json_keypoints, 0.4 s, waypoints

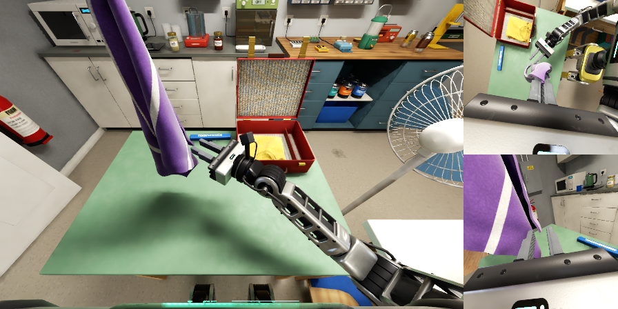R 418 89 218, 53 85 0, 85 -53 0, 24. L 387 168 541, 0 -42 -91, -100 0 0, 3. Base. Head 0 49. Camera 118 0 526, 66 0 -75, 0 -100 0
{"right": {"points": [354.5, -13.4, 218.1, 398.8, 100.4, 218.2, 436.6, 77.0, 218.0]}, "left": {"points": [386.9, 218.7, 649.9, 375.6, 168.2, 541.0, 398.5, 168.2, 541.0]}, "base": [0.0, 0.0, 0.000], "head": [-0.001, 0.849]}

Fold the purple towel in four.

{"right": {"points": [365.8, 4.9, 218.7, 410.1, 118.6, 218.8, 447.9, 95.2, 218.7]}, "left": {"points": [386.8, 218.7, 650.1, 376.8, 168.1, 541.2, 397.2, 168.2, 541.3]}, "base": [-0.2, 0.0, 0.000]}
